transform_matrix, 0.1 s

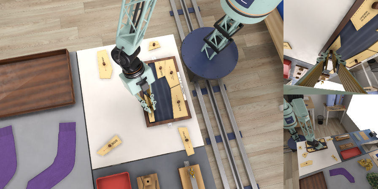R 823 115 57, 4 53 -85, -100 7 0, 13. Base. Camera 1006 242 1033, -19 -20 -96, -77 64 2
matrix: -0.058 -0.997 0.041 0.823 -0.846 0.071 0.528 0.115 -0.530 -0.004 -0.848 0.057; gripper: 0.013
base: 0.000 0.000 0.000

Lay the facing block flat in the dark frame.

matrix: -0.059 -0.997 0.041 0.823 -0.846 0.072 0.528 0.115 -0.530 -0.004 -0.848 0.053; gripper: 0.000
